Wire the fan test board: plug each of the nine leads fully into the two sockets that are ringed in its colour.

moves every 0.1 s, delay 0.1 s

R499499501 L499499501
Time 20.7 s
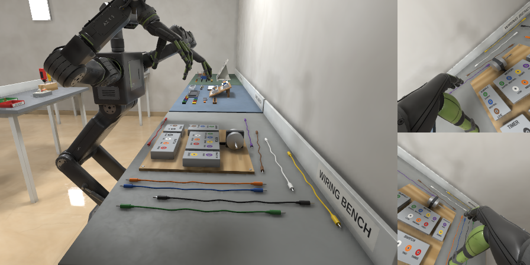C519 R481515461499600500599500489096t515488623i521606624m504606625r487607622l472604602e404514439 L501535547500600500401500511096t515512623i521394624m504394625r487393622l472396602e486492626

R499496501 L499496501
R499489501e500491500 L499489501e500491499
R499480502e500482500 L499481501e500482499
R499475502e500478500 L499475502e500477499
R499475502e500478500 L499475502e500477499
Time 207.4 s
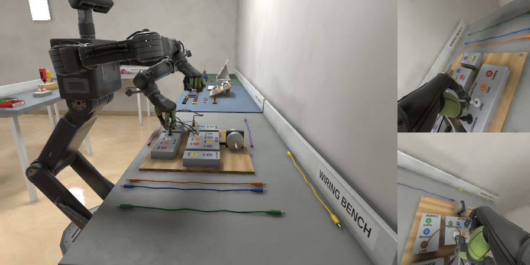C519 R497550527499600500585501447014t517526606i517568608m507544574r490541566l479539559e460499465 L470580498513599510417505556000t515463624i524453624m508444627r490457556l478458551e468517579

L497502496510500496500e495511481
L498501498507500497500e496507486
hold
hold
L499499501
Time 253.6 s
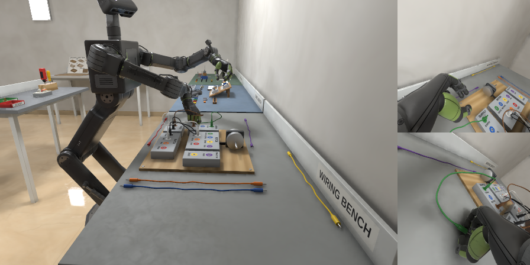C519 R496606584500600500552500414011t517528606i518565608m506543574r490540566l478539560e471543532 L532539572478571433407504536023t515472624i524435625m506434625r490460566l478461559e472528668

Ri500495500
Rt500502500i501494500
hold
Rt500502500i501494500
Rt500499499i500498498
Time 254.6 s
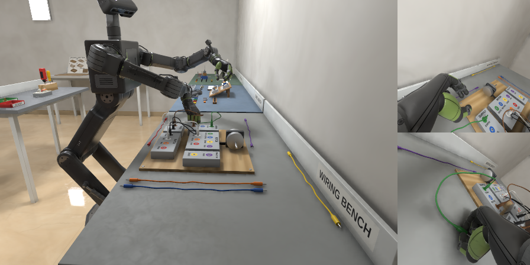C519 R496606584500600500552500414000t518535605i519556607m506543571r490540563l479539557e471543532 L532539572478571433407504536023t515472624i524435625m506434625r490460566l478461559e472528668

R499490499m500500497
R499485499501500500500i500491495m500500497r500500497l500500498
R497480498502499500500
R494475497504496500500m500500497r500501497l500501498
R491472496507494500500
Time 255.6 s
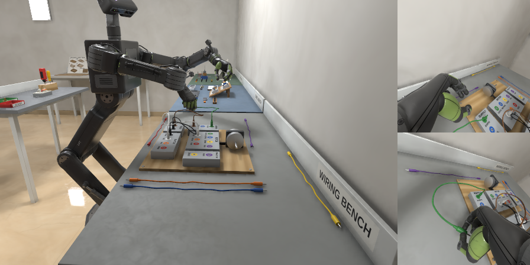C519 R490582581500597523568517428000t517535606i519555608m507544563r490541556l479541552e477531515 L532538572478571433407504536023t515472624i524435625m506434625r490460566l478461559e472528668

R493469484513489499500 L498499499
R498470481513488499500 L497497497
R504473478512488500500 L493496492
R510476476512489499500 L485493484
R516481475513489499500 L477493476e504493496
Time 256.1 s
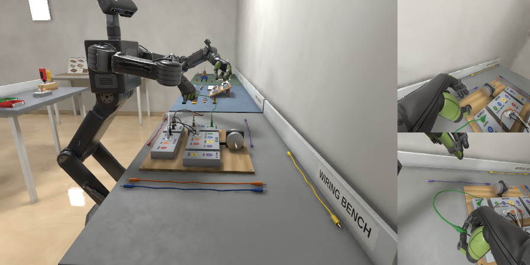C519 R489566572494589545581530450001t518535606i519555608m507545563r490543556l478542551e474523490 L531538570477571433407504536023t515472624i524435625m506434625r490460566l478461559e472527668

R521487475513488499500e471509450 L471496469
R524492475513488499500e470511458 L469505468
R527496477513489499500e472508465 L472517473
R529498480513489499500 L479525482
R529500483512489499500 L488528493500500501500
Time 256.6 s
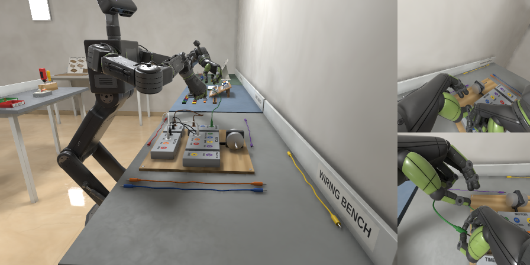C519 R502560560484576563590538477001t518535606i519555608m507545563r490543556l478542551e459526466 L516541555478571434407504536023t515472624i524435625m506434625r490460566l478461559e474527665

R526500486511491499500 L496527503
R519500490508494499500 L500522508
R511500494505496499500 L502515509
R504500498502498499500 L502509507
L501505505
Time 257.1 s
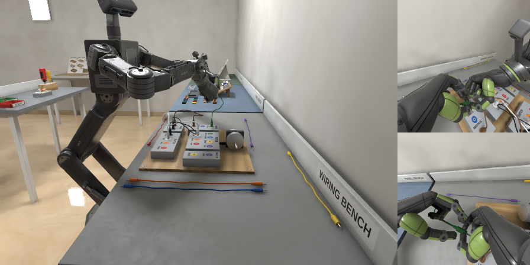C519 R512561555476566571592539494001t518535606i519555608m507545563r490543556l478542551e453529461 L515553556477571434407504536023t515472624i524435625m506434625r490460566l478461559e472534666

hold
hold
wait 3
R498498501 L499499501
R498498502
hold
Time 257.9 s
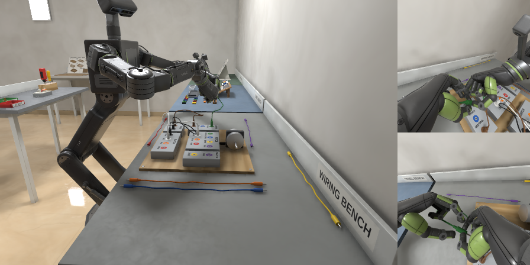C519 R512561555476566571592539495001t518535606i519555608m507545563r490543556l478542551e453529461 L516555558477571434407504536023t515472624i524435625m506434625r490460566l478461559e471535667

L499498501
hold
R499499500
hold
hold
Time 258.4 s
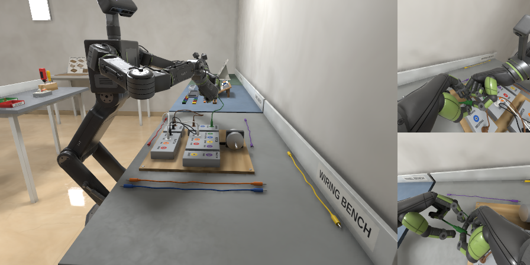C519 R512561555476566571592539495001t518535606i519555608m507545563r490543556l478542551e453529461 L516554558477571434407504536023t515472624i524435625m506434625r490460566l478461559e471534667

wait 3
L496501501496498500500
L494503501491497500500
L494504501489496500500
L495504501490496500500
L496502501493498500500
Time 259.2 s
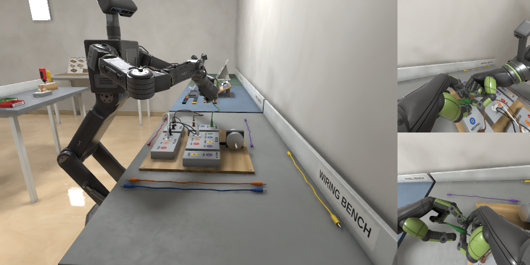C519 R512561555476566571592539495001t518535606i519555608m507545563r490543556l478542551e453529461 L514556558480563425405507531023t515472624i524435625m506434625r490460566l478461559e467539669

hold
hold
hold
Lt500498500i500502500m500502500
Lt500496500i500505500m500505500
Lt500496500
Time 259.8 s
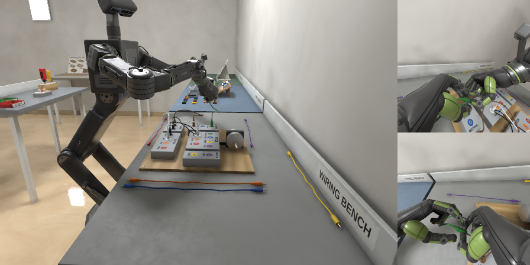C519 R512561555476566571592539495001t518535606i519555608m507545563r490543556l478542551e453529461 L514556558481559422405509529021t515471624i524436625m506435625r490460566l478461559e465542670

Lt500496500i500505500m500505500
Lt500496500i500505500m500505500
Li500505500m500505500
Lt500496500i500505500m500505500
Lt500496500i500505500m500500499
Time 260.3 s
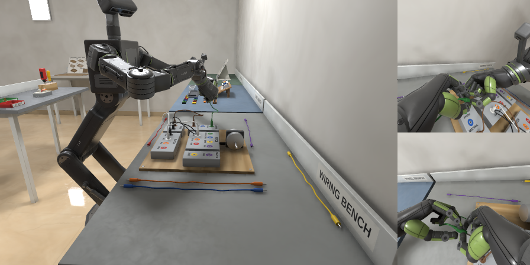C519 R512561555476566571592539495001t518535606i519555608m507545563r490543556l478542551e453529461 L514556558481559422405509529008t515465624i524443626m506442626r490460566l478461559e465542670

Lt500496500i500506500m500499499
Lt500495498i499504498m500505498
Lt501489496i498506497m500509497r500500497l501500498
Lt501487496i498507497m500511497
Lt501487496r500500497l501499497
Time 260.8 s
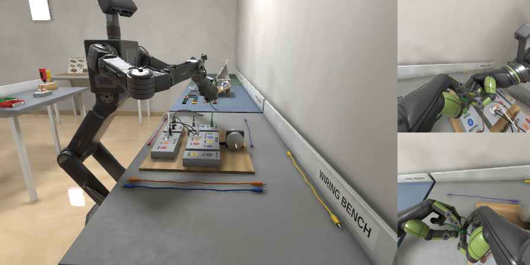C519 R512561555476566571592539495001t518535606i519555608m507545563r490543556l478542551e453529461 L514556558481559422405509529003t515463624i524446625m507443625r490460565l479461558e465542670

Lr500500497
Lr500500497l501500498
Lr500500497l500500498
hold
Lr500500497l500500498
hold
Lt501486495i498507497m498510496r500499498l500499498
Lt501484494i498508496m498511495r500499498
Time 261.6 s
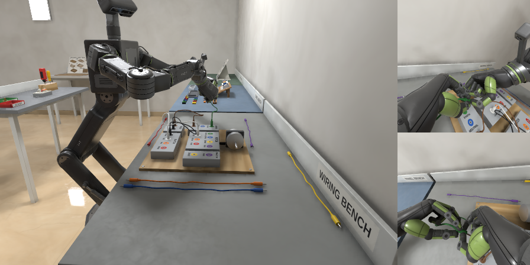C519 R512561555476566571592539495001t518535606i519555608m507545563r490543556l478542551e453529461 L514556558481559422405509529003t516463624i524447626m507444626r490460559l479460553e465542670

Lt501482493i497509496
Lt501487496i498506498m500509496r499499499l500499499
Rt502508496
Rt501504498i501496498 Lr500498499
Rt500499500i500501500
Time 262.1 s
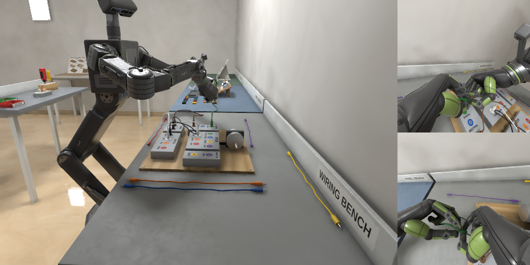C519 R512561555476566571592539495001t518535606i519555608m507545563r490543556l478542551e453529461 L514556558481559422405509529002t515463624i524448625m506444626r490459557l478458551e465542670

Rt500497500i500503500
Rt500495501i499504499
Rt499490501i498512499m500499504r500499502l500499501
Ri499510500m500499506r500498506l501498506
Rt500497499m500500506r500499504l500499504
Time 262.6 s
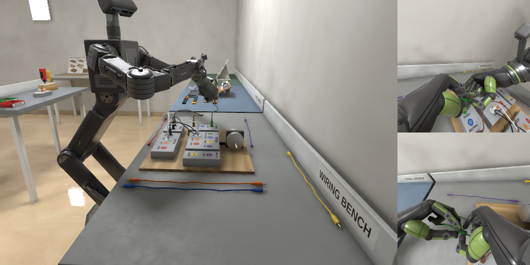C519 R512561555476566571592539495009t517529607i518561608m507545563r490543556l478542551e453529461 L514556558481559422405509529002t515463624i524448625m506445626r490457556l478458551e465542670

Rt500501499m500500506r500497504l500499503
R499498499m500500505r500498504l500500502
R500497496t500501500m500499504 L499499500
R500494491m500499503
R501492487r500500502l500500502 L499499499501500500500
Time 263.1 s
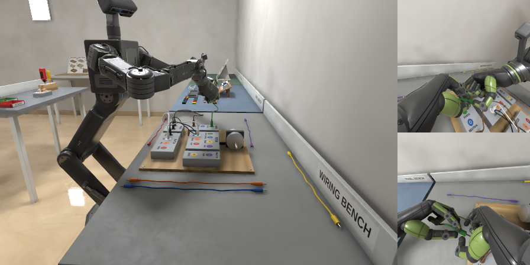C519 R512560554476566571592539495015t517526606i517568608m507544573r490539564l478540557e453529460 L514556558481559422405509530002t515463624i524448625m506445626r490457556l478458551e465542670

R501491481499499498500 L499500494503502498500
R500491475498499497500r500501501 L500501489505504496500
R499492467496498494500r500501501l501500501 L500502483508506493500
R498494461494496491500 L499501478510508491500
R495496456493495489500 L499501476511509491500
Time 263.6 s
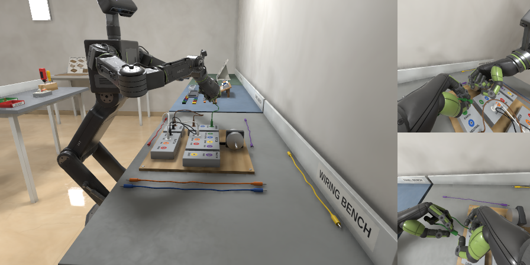C519 R513556542479569569594534495014t517526606i517568608m507543574r490540566l478540559e447526454 L514557554481566427407512536002t515463624i524448625m506445626r490457556l478458551e469540666

R494498455493495488500l500499501e469489479 L500500475512509490500
R494501454492495487500e467490480 L499500475512509490500e519484473
R493503455492495487500 L499500476511509490500i498507498r499499500
R492504455492495488500 L500499477511509491500
R492505455492495488500 L499500476511509491500t501486495
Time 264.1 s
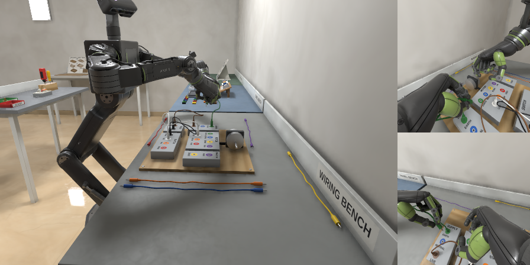C519 R511557516490582557599511501014t517526606i517568608m507543574r490540566l479539560e429522444 L514559540483583447418518554002t515463624i524448626m506445626r490457556l478458551e479534652

R491506456492495488500 L499501476511509490500
R491507456492495488500 L499502476511510490500
R491507456492495487500 L499502477512510490500
R491508456491495487500 L499504477512509490500
R491508456491495487500 L499507478511509490500
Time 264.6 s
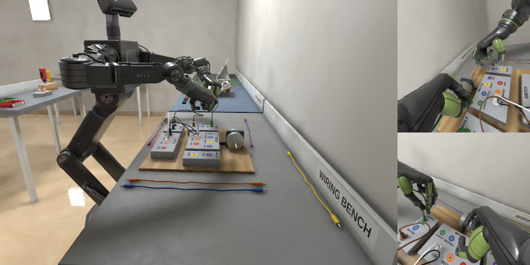C519 R507561491506590544599489510014t517526606i517568608m507543574r490540566l479539560e410517438 L515561528491595469433517572002t515463624i524448626m506445626r490457556l478458551e485526635

R491508456492495488500 L498509479511509490500t501485495i498507497m500510496
R491508457492495488500 L498512482511509491500t501483494i498508496m499511495e501489468
R491508458492494488500 L498514484510509491500t501486495i498506497m499509496
R491508458492494488500 L499516488508507492500
R491507458492495487500 L499518492507505493500
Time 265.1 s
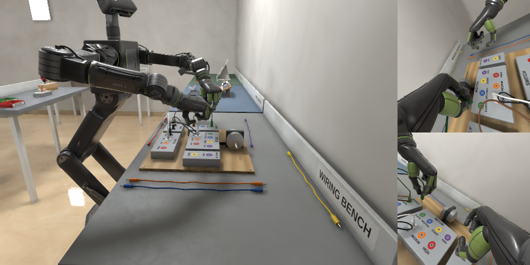C519 R504567466523592532592469522014t517526606i517568608m507543574r490540566l479539560e398511437 L515567517505599490449511586001t515463624i524449625m505445626r490457556l478458551e485521618

R493505466493496489500 L498516496504504496500i499507497
R496502481496497493500 L499509499502502498500
R498500491498498497500 L499504501
R498500494498499498500 L499503501
R497500494498499498500 L499503501
